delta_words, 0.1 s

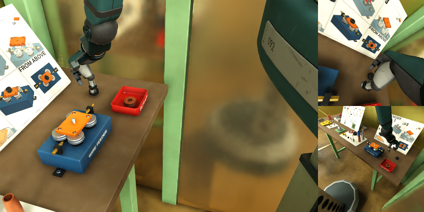R -218 443 678, 5 100 4, -73 0 68, 29, tips 16 16 124, 16 77 125, 6 44 74. Base. Camera 523, 0 61 79, 100 0 0

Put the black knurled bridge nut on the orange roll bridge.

R left 1 down 20 away 46 tipnear 1 cw 6 tipleft 2 open 3t500498500i500502500m500500500 B500500500
